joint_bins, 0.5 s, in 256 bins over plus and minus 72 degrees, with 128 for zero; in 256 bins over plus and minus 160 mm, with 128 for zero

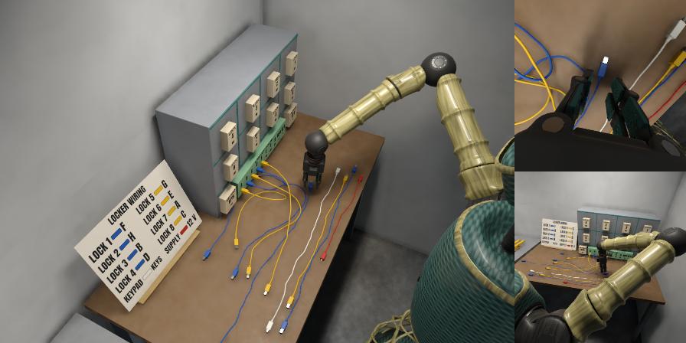R joints 130 44 38 114 -78 -65 125, 685 -282 67, 4 -12 -99, -94 -35 0, 32. Torso joints 546. Base. Camera 295 818 1265, 36 -61 -71, -86 -51 0

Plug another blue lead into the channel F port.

121 131 129 126 129 133 124 48 128 128 128 128
